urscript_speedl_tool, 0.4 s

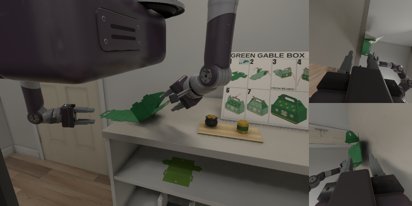R 56 192 619, -47 53 70, 60 78 -19, 51. L -291 289 731, 99 9 13, 9 -100 -3, 45. Base. Camera 290, -1 30 95, 100 2 0

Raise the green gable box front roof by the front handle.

speedl(in_tool([-0.005, 0.006, 0.050, 0.02, 0.00, 0.03]), a=5) # right
rq_move(126) # right
speedl(in_tool([0.002, 0.006, 0.055, 0.00, 0.01, 0.00]), a=5) # left
rq_move(134) # left
set_base([0.000, 0.000, 0.000])
